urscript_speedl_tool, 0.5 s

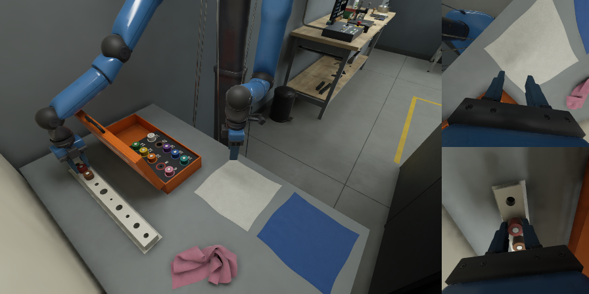R -518 646 549, 4 100 -3, 63 0 77, 31. L 66 550 558, 0 100 0, 5 0 -100, 45. Base. Camera 701, 3 69 73, 100 -4 0

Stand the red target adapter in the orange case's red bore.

speedl(in_tool([-0.001, -0.001, -0.041, 0.00, 0.00, 0.00]), a=5) # right
rq_move(255) # right
speedl(in_tool([0.000, 0.000, 0.000, 0.00, 0.00, 0.00]), a=5) # left
rq_move(133) # left
set_base([0.000, 0.000, 0.000])
